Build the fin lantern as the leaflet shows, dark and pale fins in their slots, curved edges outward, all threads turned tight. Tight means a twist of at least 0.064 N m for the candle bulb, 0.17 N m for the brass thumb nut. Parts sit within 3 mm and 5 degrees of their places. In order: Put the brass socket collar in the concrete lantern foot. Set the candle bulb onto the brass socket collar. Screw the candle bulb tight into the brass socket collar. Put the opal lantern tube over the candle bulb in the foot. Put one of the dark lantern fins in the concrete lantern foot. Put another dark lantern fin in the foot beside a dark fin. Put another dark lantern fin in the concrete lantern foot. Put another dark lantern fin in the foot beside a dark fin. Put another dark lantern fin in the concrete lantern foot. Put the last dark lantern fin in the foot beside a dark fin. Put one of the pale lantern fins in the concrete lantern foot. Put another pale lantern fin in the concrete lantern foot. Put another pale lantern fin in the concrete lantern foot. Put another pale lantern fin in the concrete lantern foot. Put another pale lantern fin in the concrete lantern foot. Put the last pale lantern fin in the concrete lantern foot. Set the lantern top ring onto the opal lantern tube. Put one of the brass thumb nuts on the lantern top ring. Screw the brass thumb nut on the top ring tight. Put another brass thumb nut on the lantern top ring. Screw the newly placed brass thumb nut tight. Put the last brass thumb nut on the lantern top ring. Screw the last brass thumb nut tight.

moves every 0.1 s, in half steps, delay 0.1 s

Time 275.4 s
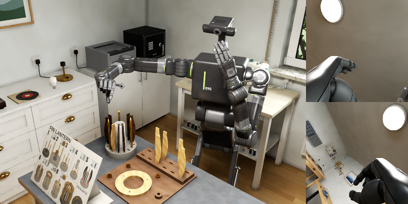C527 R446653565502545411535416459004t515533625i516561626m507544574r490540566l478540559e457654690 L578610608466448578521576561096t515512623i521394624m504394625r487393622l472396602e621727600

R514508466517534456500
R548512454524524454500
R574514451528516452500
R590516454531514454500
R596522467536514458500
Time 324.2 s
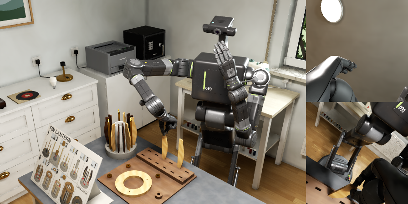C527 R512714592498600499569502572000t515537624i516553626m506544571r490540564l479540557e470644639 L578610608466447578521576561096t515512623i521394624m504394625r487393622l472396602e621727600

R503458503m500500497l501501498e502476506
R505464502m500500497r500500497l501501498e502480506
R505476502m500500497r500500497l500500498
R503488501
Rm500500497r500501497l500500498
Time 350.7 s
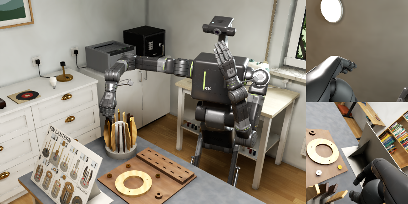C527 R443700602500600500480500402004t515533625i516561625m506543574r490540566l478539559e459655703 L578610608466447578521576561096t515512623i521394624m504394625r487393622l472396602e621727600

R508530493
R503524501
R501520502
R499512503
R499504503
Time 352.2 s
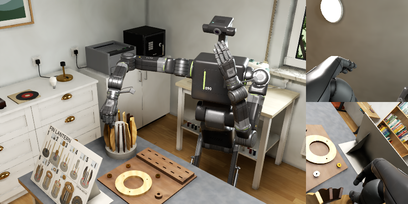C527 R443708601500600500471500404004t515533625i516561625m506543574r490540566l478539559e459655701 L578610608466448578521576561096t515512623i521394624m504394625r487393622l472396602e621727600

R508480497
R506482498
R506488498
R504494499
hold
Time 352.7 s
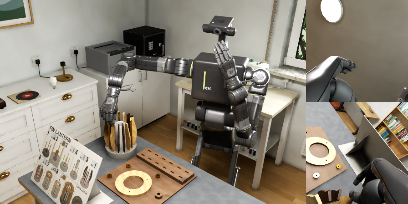C527 R443705600500600500471500404004t515533625i516561625m506543574r490540566l478539559e459654701 L578610608466448578521576561096t515512623i521394624m504394625r487393622l472396602e621727600

hold
hold
R527498497500474500500
R549498496500448500500
R556500496500440500500
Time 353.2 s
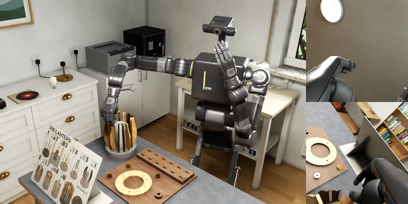C527 R445704600500600500477500403004t515533625i516561625m506543574r490540566l478539559e459654701 L578610608466448578521576561096t515512623i521394624m504394625r487393622l472396602e621727600

R549502496500448500500
R530510496500468500500
R512516498
R500514500
R498508501
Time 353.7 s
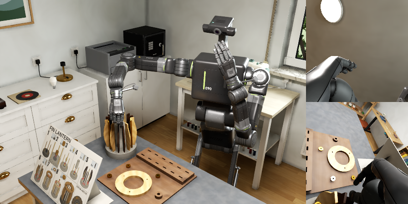C527 R454707599499600500513500401004t515533625i516561625m506543574r490540566l478539559e459654699 L578610608466448578521576561096t515512623i521394624m504394625r487393622l472396602e621727600

R496502501
R496500501
R496498499
R497496499
R497496499
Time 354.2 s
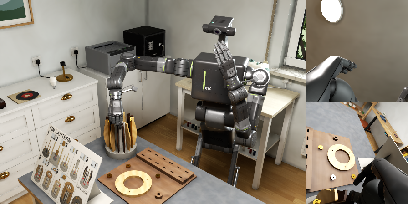C527 R453708599500600500512500401004t515533625i516561625m506543574r490540566l478539559e458655699 L578610608466448578521576561096t515512623i521394624m504394625r487393622l472396602e621727600

R496498501
R498498501
R500496500
R504486499
R511478501500496500500
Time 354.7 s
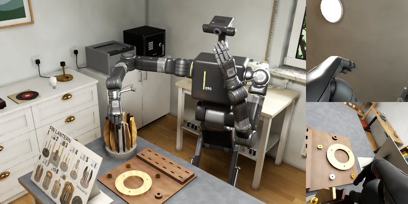C527 R452708600500600500512500401004t515533625i516561625m506543574r490540566l478539559e458655699 L578610608466448578521576561096t515512623i521394624m504394625r487393622l472396602e621727600

R525478504500476500500
R537486508500456500500
R544494512500442500500
R544500512500442500500e499492484
R532510508500460500500e498494488
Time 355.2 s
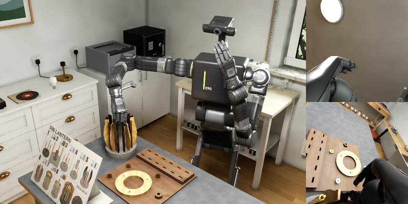C527 R458705601500600500537500407004t515533625i516561625m506543574r490540566l478539559e458654698 L578610608466448578521576561096t515512623i521394624m504394625r487393622l472396602e621727600

R516516503e499496492
R507516502502496499500
R505508502
R505502502
R506500504
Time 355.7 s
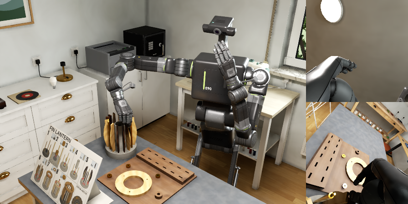C527 R462708602500600500554500416004t515533625i516561625m506543574r490540566l478539559e458653697 L578610608466448578521576561096t515512623i521394624m504394625r487393622l472396602e621727600

R506498504
R508498506
R508496506
R508496504
hold
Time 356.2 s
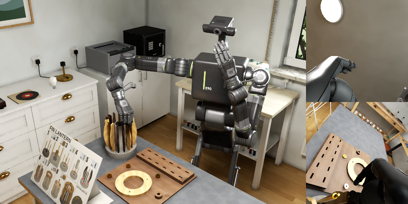C527 R463708604500600500554500416004t515533625i516561625m506543574r490540566l478539559e458654698 L578610608466448578521576561096t515512623i521394624m504394625r487393622l472396602e621727600

hold
R499488498
R499476498
R499464496
R503460501500496500500
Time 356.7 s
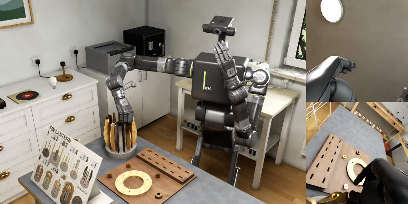C527 R463706604500600500554500416004t515533625i516561625m506543574r490540566l478539559e458653698 L578610608466448578521576561096t515512623i521394624m504394625r487393622l472396602e621727600

R513462514500474500500
R527470529500446500500
R538480544500422500500
R544488555500406500500
R533496565502400499500
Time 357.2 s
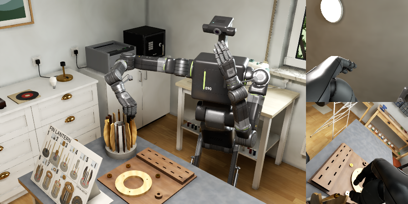C527 R467698609500600500578500437004t515533625i516561625m506543574r490540566l478539559e458652697 L578610608466448578521576561096t515512623i521394624m504394625r487393622l472396602e621727600

R521504573502398499500e498492482
R513514576502406499500e499494492
R509520569502418499500
R504530543502450499500
R502536518502478499500
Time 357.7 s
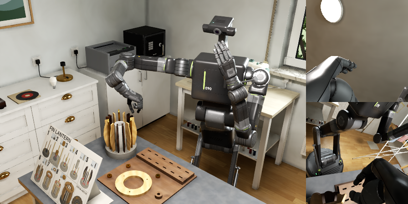C527 R472700626500600499599500514004t515533625i516561625m506543574r490540566l478539559e458652694 L578610608466447578521576561096t515512623i521394624m504394625r487393622l472396602e621727600

R503534503
R502526499
R503514497
R502506495
R502500495
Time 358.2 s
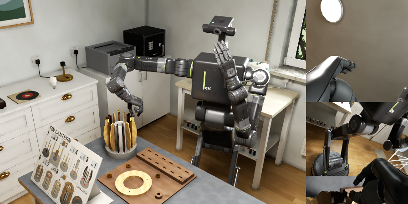C527 R472708628500600500597500523004t515533625i516561625m506543574r490540566l478539559e457653693 L578610608466448578521576561096t515512623i521394624m504394625r487393622l472396602e621727600

R502498493
R502498493
R502498493
R504498492
R504498492
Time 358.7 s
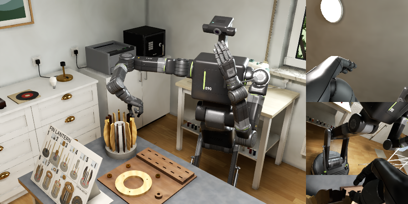C527 R472708627500600500597500523004t515533625i516561625m506543574r490540566l478539559e457653692 L578610608466448578521576561096t515512623i521394624m504394625r487393622l472396602e621727600

hold
R502496499
R503490501
R501484504
R502482506
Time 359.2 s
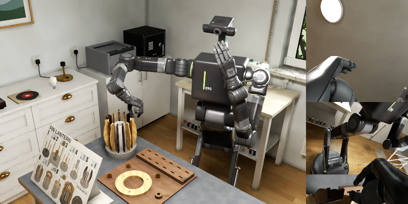C527 R472707626500600500597500523004t515533625i516561625m506543574r490540566l478539559e457652691 L578610608466448578521576561096t515512623i521394624m504394625r487393622l472396602e621727600

R502482506
hold
hold
hold
hold
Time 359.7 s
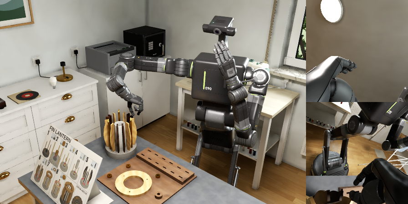C527 R472705627500600500597500523004t515533625i516561625m506543574r490540566l478539559e457652692 L578610608466448578521576561096t515512623i521394624m504394625r487393622l472396602e621727600

R502476499
R496458499500502500500
R472458503500512500500
R443474507500524500500
R418486509500534500500
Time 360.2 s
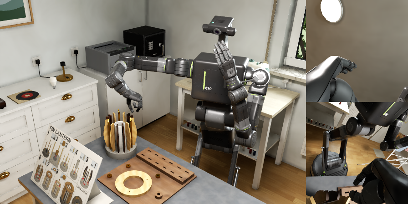C527 R470699627500600500598500520004t515533625i516561625m506543574r490540566l478539559e457652693 L578610608466448578521576561096t515512623i521394624m504394625r487393622l472396602e621727600

R407494511500540500500
R401498513501542502500e502496506
R402496510501542502500
R404494510501542502500
R406498509501540502500
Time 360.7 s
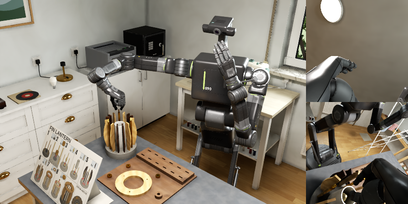C527 R446697630501600500599499486004t515533625i516561625m506543574r490540566l478539559e458652695 L578610608466448578521576561096t515512623i521394624m504394625r487393622l472396602e621727600

R427512508501530502500
R451528504501520502500
R477536501501510502500
R494536500
R502530499
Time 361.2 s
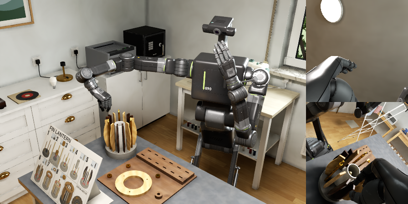C527 R429703631501600500593499463004t515533625i516561625m506543574r490540566l478539559e457653691 L578610608466448578521576561096t515512623i521394624m504394625r487393622l472396602e621727600

R504522501
R504512499
R502506495
R502500493
R502498493
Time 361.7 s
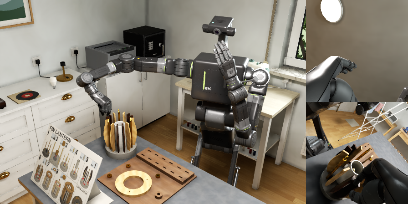C527 R429708631500600500593500463004t515533625i516561625m506543574r490540566l478539559e457654691 L578610608466448578521576561096t515512623i521394624m504394625r487393622l472396602e621727600

R502496493
R502498493
R500498494
R500498494
hold
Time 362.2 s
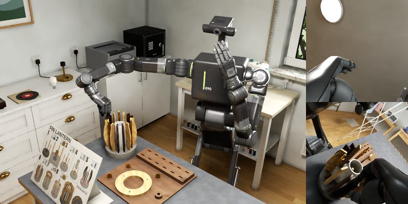C527 R429708629500600500593500463004t515533625i516561625m506543574r490540566l478539559e457654689 L578610608466448578521576561096t515512623i521394624m504394625r487393622l472396602e621727600

R504496499
R503490503
R504482505
R504480505
R503482503
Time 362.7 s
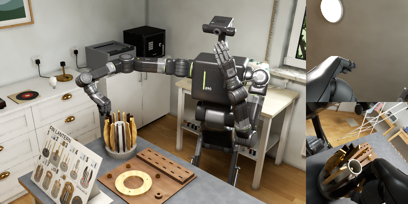C527 R429706629500600500593500463004t515533625i516561625m506543574r490540566l478539559e457653689 L578610608466448578521576561096t515512623i521394624m504394625r487393622l472396602e621727600

R503488501
hold
hold
hold
R503474501
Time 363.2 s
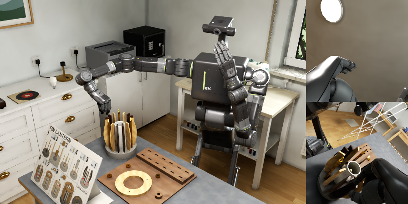C527 R429704629500600500593500463004t515533625i516561625m506543574r490540566l478539559e457653689 L578610608466448578521576561096t515512623i521394624m504394625r487393622l472396602e621727600

R504452501
R504444501e502482499
R504454501e501482496
R502472499
hold
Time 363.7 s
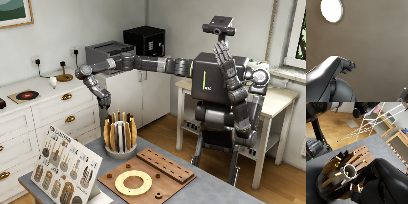C527 R429695630500600500593500463004t515533625i516561625m506543574r490540566l478539559e457650689 L578610608466448578521576561096t515512623i521394624m504394625r487393622l472396602e621727600

hold
hold
hold
Rt500499500i500502501m500500501
Rt500489502i500513502m499501509
Rt500474502i502527502m498514535
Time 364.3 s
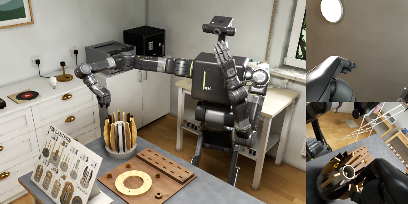C527 R429694629500600500593500463005t515532625i516562626m506543575r490540566l478539559e457650689 L578610608466448578521576561096t515512623i521394624m504394625r487393622l472396602e621727600

Rt500462500i505534500m497543548
Rt500466497i504528498m499557540
Rt500478496i506520496m502544517
Rm503525501
Rm502512499
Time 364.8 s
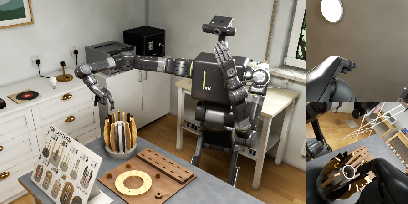C527 R429694629500600500593500463094t515490624i521602625m505597626r490540566l478539559e457650689 L578610608466448578521576561096t515512623i521394624m504394625r487393622l472396602e621727600

hold
hold
hold
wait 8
R518490479500510500500t500501500i501500500m500498500
R536488456500522500500t500504501i501497500m500497500
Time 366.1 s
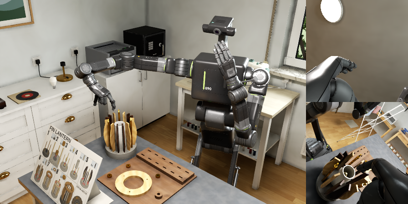C527 R429694629500600500593500462096t515488623i523604625m507607625r490540566l478539559e457650689 L578610608466448578521576561096t515512623i521394624m504394625r487393622l472396602e621727600

R555496432500534500500t500506502i500498500m500498500
R565506418498542501500t500505501i500499500m500497500
R570510408498546501500i500500499m500495500
R572508408498546501500t500504500m500495500
R572502408500546500500m500495500e500490487
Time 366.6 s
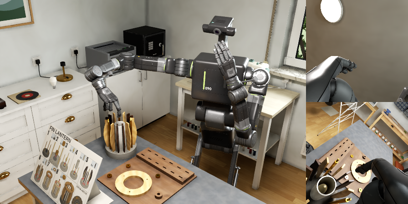C527 R445695608500600501573501432088t515495624i523596627m506600625r490540566l478539559e457651691 L578610608466448578521576561096t515512623i521394624m504394625r487393622l472396602e621727600

R572498408498546501500t500505500i500501498m500495500e499484479
R571498406498546501500i501498498m500495500e500480468
R572502408498548501500i500505498m500498500
R569520411498550501500t500510501i500501500m500495500r500500498l501500498
R563544419498552501500t500504500i500498500m500495500r500500501l501500500
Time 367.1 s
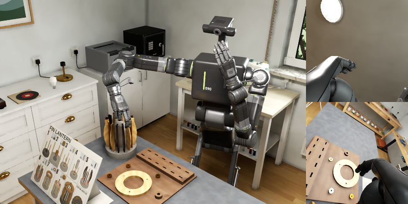C527 R461696587500600501543501410081t515500624i524598626m506595625r490540566l478539559e457647685 L578610608466448578521576561096t515512623i521394624m504394625r487393622l472396602e621727600

R551572434498552501500t500504500i500492500m500495500r500500501
R541590448498550501500t500499499i500501499m500499500r500500501l500500501
R534602459498548501500t500507500i500499500m500496500r500500499l500500499
R531604462498546501500t500503500i500497500m500495500r499500500l500500501e506520437
R529606462498546501500i500494500
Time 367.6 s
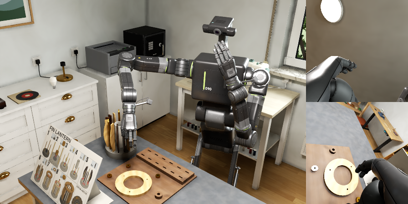C527 R473719571500600501497501400066t515509625i523593626m506588625r490540566l479539559e458646668 L578610608466448578521576561096t515512623i521394624m504394625r487393622l472396602e621727600

R530604464498546501500t500501500i500494500m500496500r500500501l500500501
R528602465499544503500
R525596468499540503500i500496500
R516580480499528503500i500496500
R508560493t500503500i500499500m500498500r500500499l500500499
